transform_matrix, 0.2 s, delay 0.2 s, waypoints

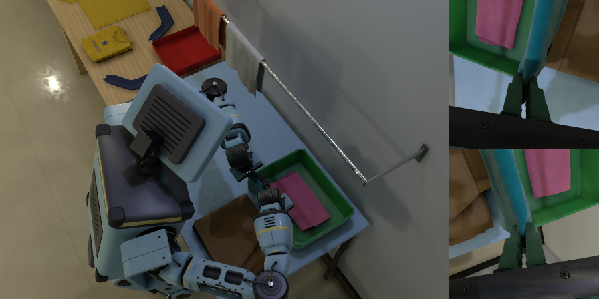R 480 -128 250, 33 9 -94, 91 25 34, 7. L 429 61 247, 32 8 -94, -91 -24 -33, 7. Base. Camera 107 -732 1730, 14 53 -84, 96 -27 -1
right matrix: -0.267 0.907 0.326 0.480 0.964 0.252 0.087 -0.128 -0.003 0.338 -0.941 0.250; gripper: 0.007
left matrix: 0.259 -0.911 0.322 0.429 -0.966 -0.245 0.085 0.061 0.002 -0.333 -0.943 0.247; gripper: 0.007
base: 0.000 0.000 0.000

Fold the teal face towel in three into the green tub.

right matrix: -0.256 0.910 0.327 0.482 0.967 0.239 0.089 -0.130 0.003 0.339 -0.941 0.249; gripper: 0.005
left matrix: 0.249 -0.916 0.315 0.430 -0.968 -0.236 0.081 0.060 0.000 -0.326 -0.946 0.246; gripper: 0.004
